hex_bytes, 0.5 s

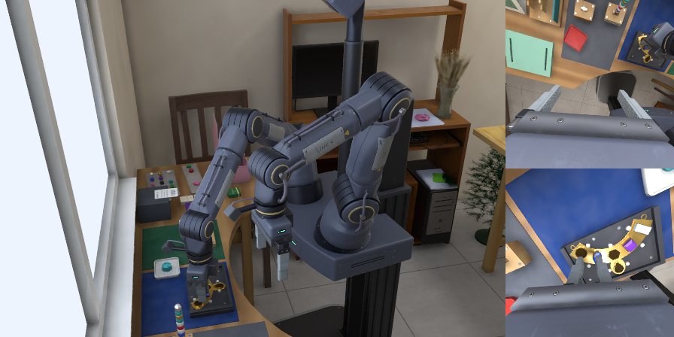R -164 931 1048, 0 100 1, 14 -1 99, 23. L 19 686 881, 0 100 0, -36 0 93, 110. Base. Camera 972, -2 47 88, 100 3 0

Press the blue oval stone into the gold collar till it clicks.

87C9825F18067F96F2BEA80F7F8808800800800000800800800
